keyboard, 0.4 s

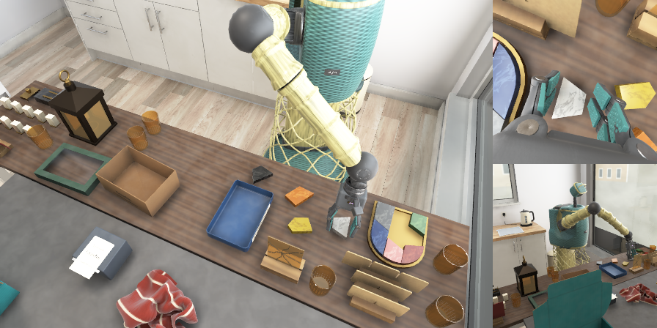R 285 957 499, -11 94 -31, -94 0 35, 62. Base. Camera 1002, -2 78 62, 100 2 0

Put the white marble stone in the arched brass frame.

> a1 f6
